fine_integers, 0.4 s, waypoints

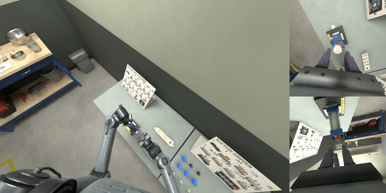R 287 102 215, 47 78 -42, -85 52 0, 30. L 340 190 243, 0 -1 -100, 47 -88 1, 45. Base. Head 15 64. Camera 220 16 1032, 42 11 -90, 26 -97 0
28716,10174,21526,-10135,18012,6468,2975,33982,19042,24347,30431,7561,48,4469,0,0,0,2622,11171

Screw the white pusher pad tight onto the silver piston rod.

28705,10181,21524,-10134,18013,6467,2975,33930,19021,26968,28616,13018,53,4469,25,-122,1,2638,11173
